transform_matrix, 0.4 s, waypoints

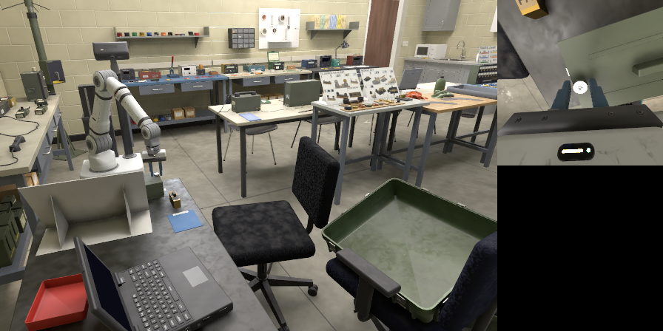R 454 270 792, -1 0 -100, -13 -99 1, 32. Base. Camera 1983 175 1448, -86 34 -39, 37 93 -1
matrix: 0.991 -0.133 -0.008 0.454 -0.133 -0.991 -0.005 0.270 -0.008 0.006 -1.000 0.792; gripper: 0.032
base: 0.000 0.000 0.000

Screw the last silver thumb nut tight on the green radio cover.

matrix: 0.992 -0.129 -0.007 0.454 -0.129 -0.992 -0.005 0.269 -0.006 0.006 -1.000 0.792; gripper: 0.000
